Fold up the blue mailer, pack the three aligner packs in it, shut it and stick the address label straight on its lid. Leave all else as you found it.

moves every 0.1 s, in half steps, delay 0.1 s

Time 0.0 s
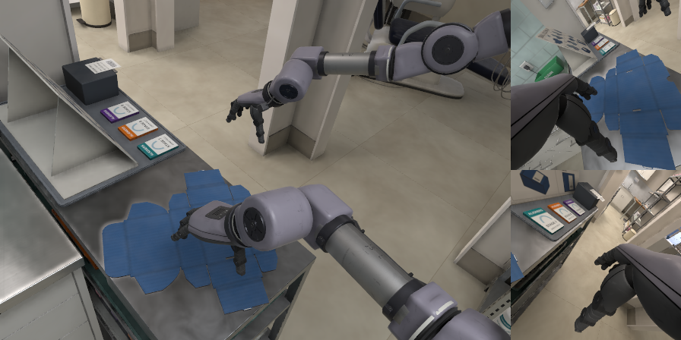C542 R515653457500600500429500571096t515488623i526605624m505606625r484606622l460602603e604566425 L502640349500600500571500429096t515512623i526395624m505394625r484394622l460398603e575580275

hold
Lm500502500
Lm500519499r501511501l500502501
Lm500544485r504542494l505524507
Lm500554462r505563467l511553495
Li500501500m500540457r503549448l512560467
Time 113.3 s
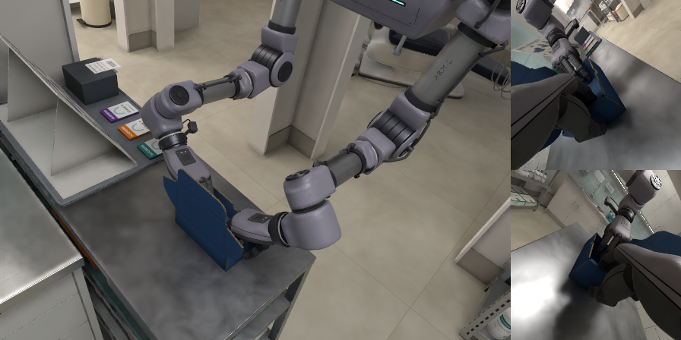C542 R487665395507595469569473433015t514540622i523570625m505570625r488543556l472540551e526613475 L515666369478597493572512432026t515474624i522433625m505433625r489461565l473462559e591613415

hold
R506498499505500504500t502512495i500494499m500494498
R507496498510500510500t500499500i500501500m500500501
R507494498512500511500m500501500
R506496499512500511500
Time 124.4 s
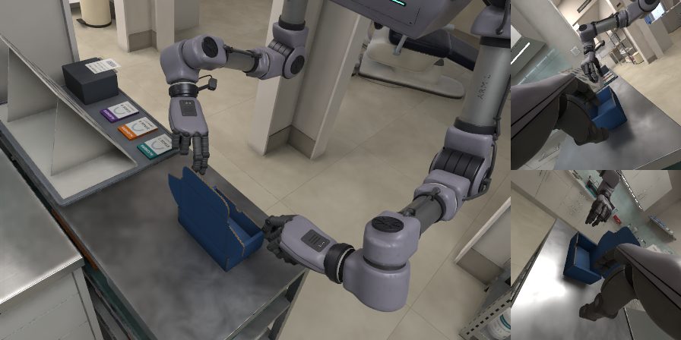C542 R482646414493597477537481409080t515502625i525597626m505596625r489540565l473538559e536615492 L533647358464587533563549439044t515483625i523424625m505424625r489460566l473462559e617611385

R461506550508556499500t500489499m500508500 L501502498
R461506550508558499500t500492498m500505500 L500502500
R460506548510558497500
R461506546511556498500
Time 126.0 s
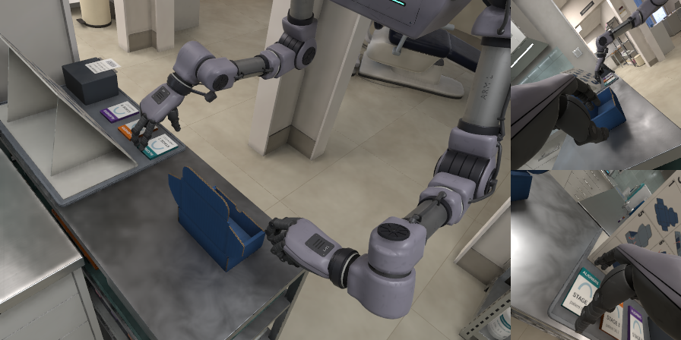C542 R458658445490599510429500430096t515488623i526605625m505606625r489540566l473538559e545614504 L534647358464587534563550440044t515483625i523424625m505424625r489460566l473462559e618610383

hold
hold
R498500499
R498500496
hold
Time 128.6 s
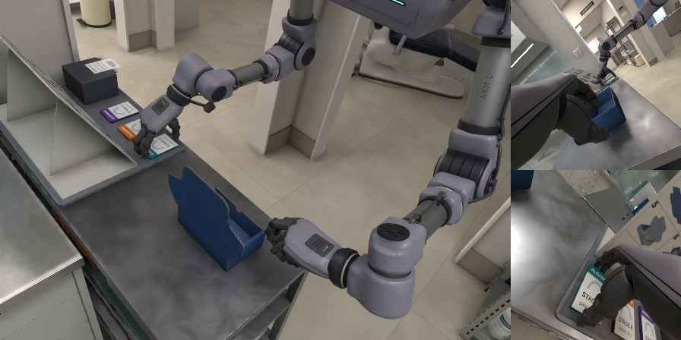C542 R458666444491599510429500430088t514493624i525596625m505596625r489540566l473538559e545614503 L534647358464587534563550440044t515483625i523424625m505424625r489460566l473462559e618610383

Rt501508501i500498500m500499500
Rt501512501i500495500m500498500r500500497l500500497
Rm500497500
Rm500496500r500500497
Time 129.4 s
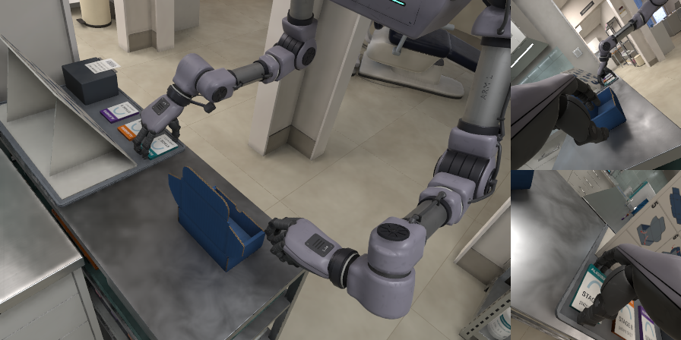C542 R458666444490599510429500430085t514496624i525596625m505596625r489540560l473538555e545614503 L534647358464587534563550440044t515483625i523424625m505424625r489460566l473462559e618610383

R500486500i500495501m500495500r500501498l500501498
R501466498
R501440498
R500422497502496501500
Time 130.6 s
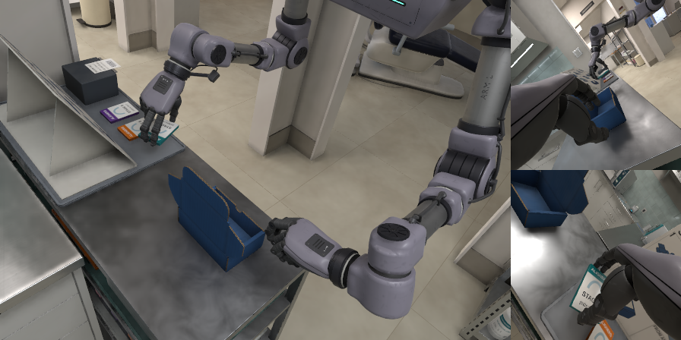C542 R461647438486599505464500407085t514496624i525596626m505596625r488542557l472539552e539614505 L534647358464587534563550440044t515483625i523424625m505424625r489460566l473462559e618610383

R513496475501450498500
R512498477501452498500
R513498475500452500500
R512498477498452499500
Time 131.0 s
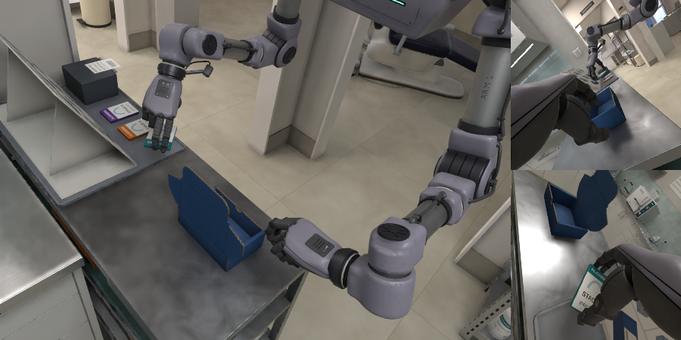C542 R464646432485599500499500400085t514496624i525596626m505596625r488542557l472539552e532614505 L534647357464587534563550440044t515483625i523424625m505424625r489460566l473462559e618610383

R513498475500452497500
R512498477501452498500
R511496475500452500500
R512498477500452500500
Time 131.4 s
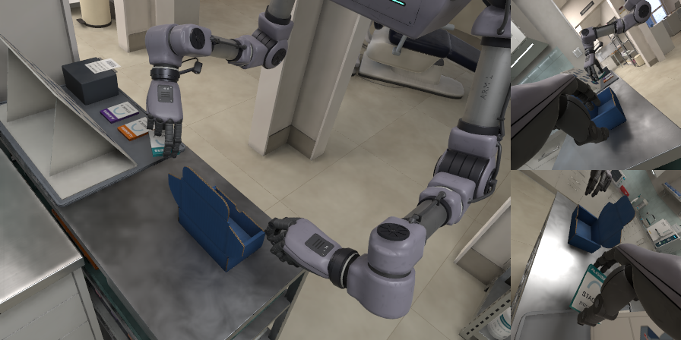C542 R467646427486599496533500406085t514496624i525596626m505596625r488542557l472539552e524614501 L534647358464587534563550440044t515483625i523424625m505424625r489460566l473462559e618610383

R512498477500452500500
R512498477500456500500
R507498483501472498500
R502498494501488498500
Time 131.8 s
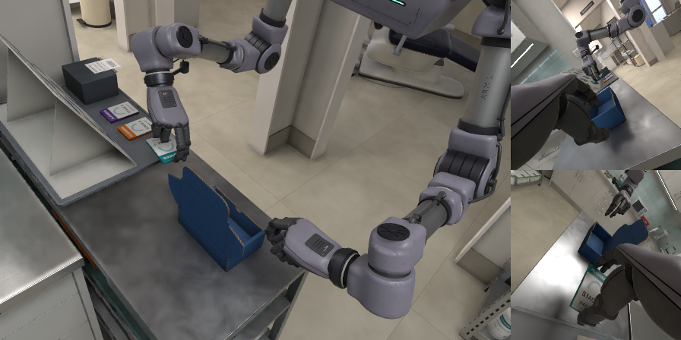C542 R469646422488599491562500421085t514496624i525596626m505596625r488542557l472539552e519614493 L534647358464587534563550440044t515483625i523424625m505424625r489460566l473462559e618610383

hold
hold
B500501500
B498509501
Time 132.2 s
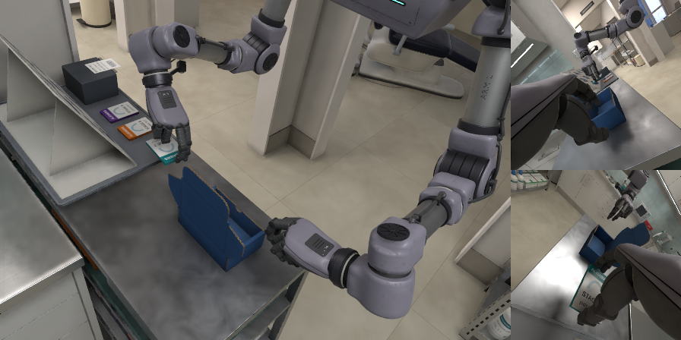C542 R469645422489599491564500423085t514496624i525596626m505596625r488542557l472539552e518614491 L534647358464587534563550440044t515483625i523424625m505424625r489460566l473462559e618610383

B495522503
R505502496 B491538506
B488550508
B486557508
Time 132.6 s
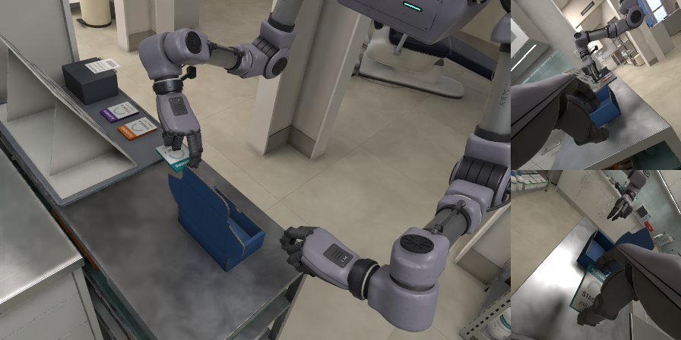C542 R478645415489599491564500423085t514496624i525595626m505596625r488542557l472539552e524614486 L544647352464587534563550441044t515483625i523424625m505424625r489460566l473462559e625610379

B487556508
B488549507
B492536505
B495521503
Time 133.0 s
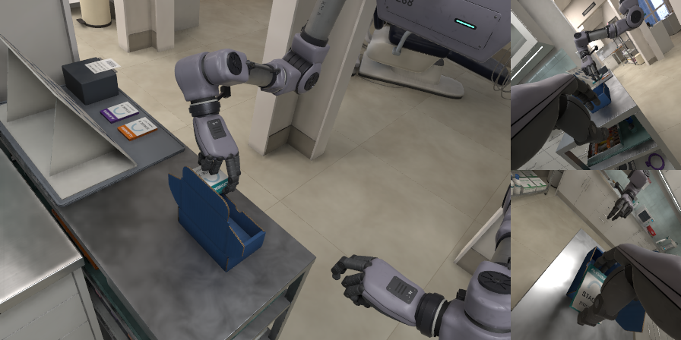C542 R499646400489599491566500425085t514496624i525596626m505596625r488542557l472539552e543614473 L566647338463587533565550442044t515483625i523424625m505424625r489460566l473462559e647610368

hold
hold
hold
hold
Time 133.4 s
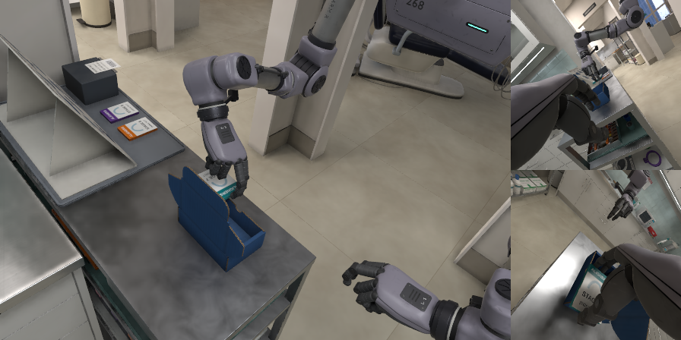C542 R502645399489599491566501425085t514496624i525595626m505596625r488542557l472539552e548614470 L569647337463587533565550442044t515483625i523424625m505424625r489460566l473462559e652610365

hold
hold
hold
R505502471500498500500
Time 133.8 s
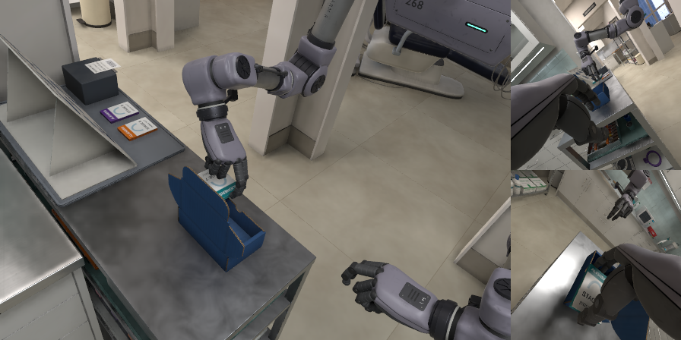C542 R502645399489599491566500425085t514496624i525595626m505596625r488542557l472539552e548614470 L569647337463587533565550442044t515483625i523424625m505424625r489460566l473462559e652610365

R510506442500496500500
R514506424498494499500
R512510433501494498500
R505526448
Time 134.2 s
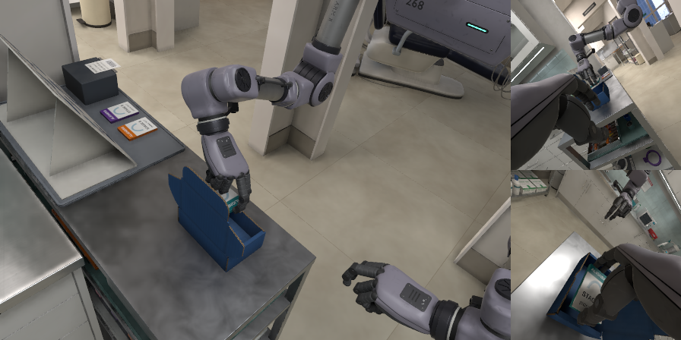C542 R504647388490599490568500427085t514496624i525595626m505596625r488542557l472539552e550614459 L569647337463587533565550442044t515483625i523424625m505424625r489460566l473462559e652610365

R500542464
R498554483
R499558494t499509501i500496500
R500558500
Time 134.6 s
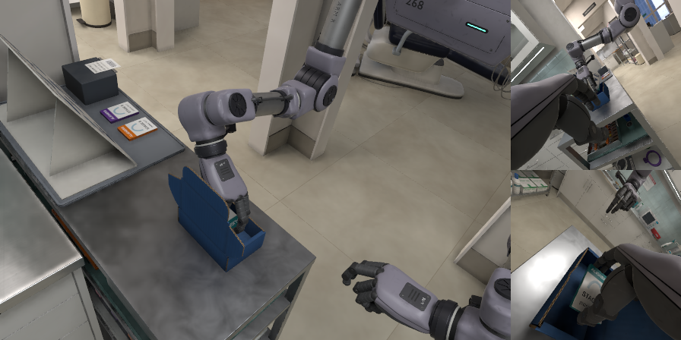C542 R504656381490599491569500428085t514496624i525595626m505596625r488542557l472539552e551612450 L569647337463587533565550442044t515483625i523424625m505424625r489460566l473462559e652610365

R500554503
R499544502
R500530500
R501514498t501509502
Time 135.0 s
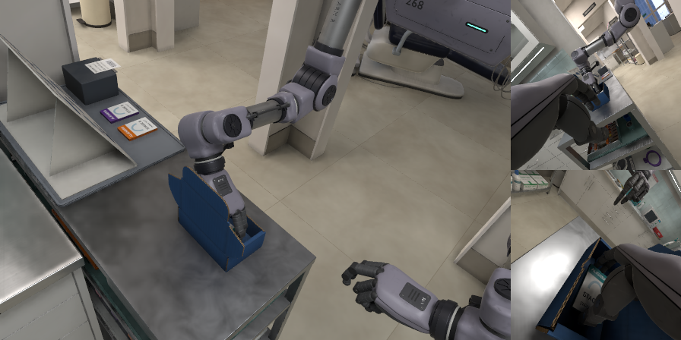C542 R504666381490599491569500428085t513496624i525595625m505596625r488542557l472539552e551612451 L569647337463587533565550442044t515483625i523424625m505424625r489460566l473462559e652610365

hold
R500500500
hold
Rt501507501i500497501m500497500
Rt500502500i500499500m500499500
Rt500499500i500501500m500501500
hold
Rt500499500i500501500m500501500
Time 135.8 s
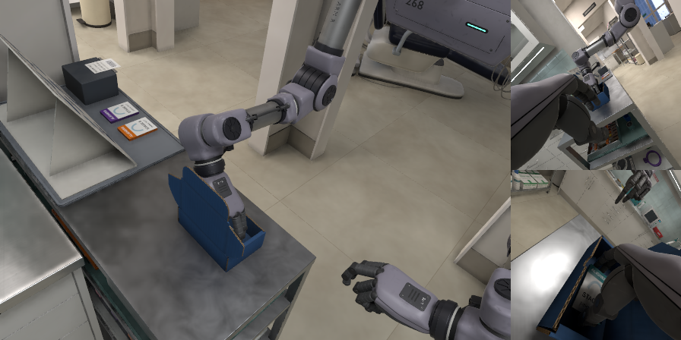C542 R504667381490599491569500428088t513494624i525596625m505597625r488542557l472539552e551612451 L569647337463587533565550442044t515483625i523424625m505424625r489460566l473462559e652610365

Ri500501500m500501500
Rt500497500i500503500m500503500
Rt501495499i500505500m500507500r500499503l500499502
Rt501495499i500505500m500508500r500499505l500499504
Rt502497499i500504500r500498506l500499505
Rt501499500i500503499r500499505l500499505
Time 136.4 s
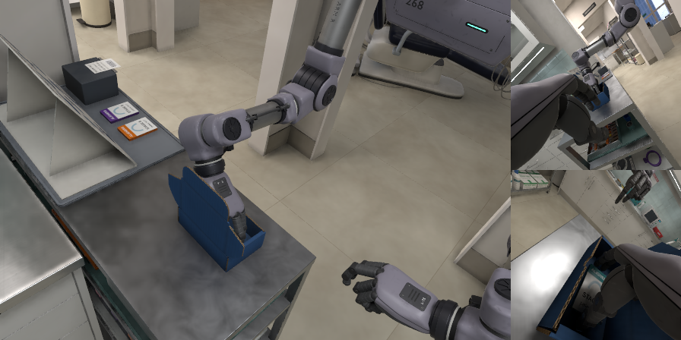C542 R504667381490599491569500428096t514489623i526602625m505604625r488541560l473539554e551612451 L569647337463587533565550442044t515483625i523424625m505424625r489460566l473462559e652610365

Rt501500500
Rr500500502
Rl500500501
hold
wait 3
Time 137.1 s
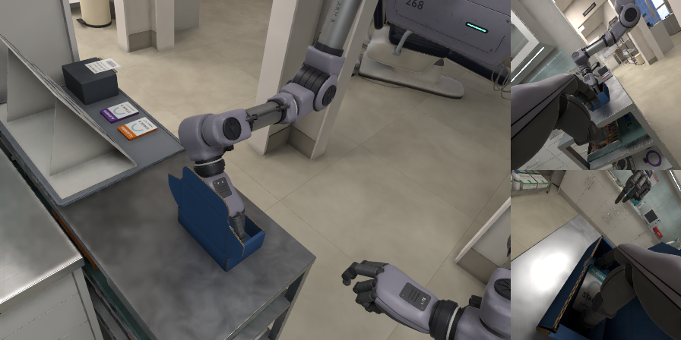C542 R504667381490599491569500428096t515488623i526602626m505606625r489540566l473538559e551612451 L569647337463587533565550442044t515483625i523424625m505424625r489460566l473462559e652610365

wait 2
R500494500
R500468500
R502440501
R499424507
R496424518500504500500
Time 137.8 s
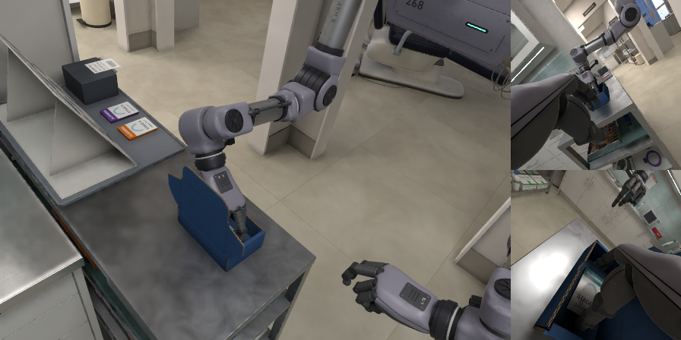C542 R504661381490599491569500428096t515488623i526602626m505606625r489540566l473538559e551612451 L569647337463587533565550442044t515483625i523424625m505424625r489460566l473462559e652610365

R486438547500512500500
R475460577500522500500
R460474596501530498500
R452482597501536498500
